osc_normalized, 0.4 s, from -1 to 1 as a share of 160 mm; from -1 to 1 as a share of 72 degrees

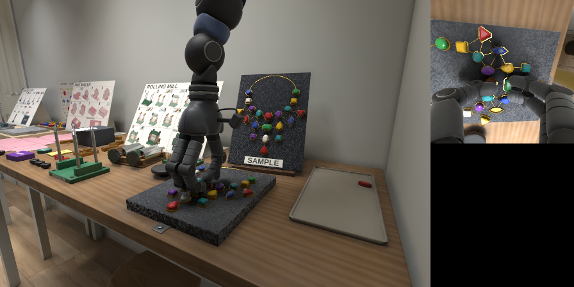R 6 -623 34, -4 8 -100, -44 89 9, 18, tips 0 -20 155, 15 21 160, -15 21 160. Base. Camera -388 -424 228, 84 -50 -23, -51 -86 -1

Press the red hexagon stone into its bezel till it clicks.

[-0.042, -0.100, 0.114, -0.068, -0.031, -0.109, 0.80, 0.000, 0.043, -0.030, 0.000, -0.025, -0.013, 0.000, -0.027, -0.009, 0.000, 0.000, 0.000]
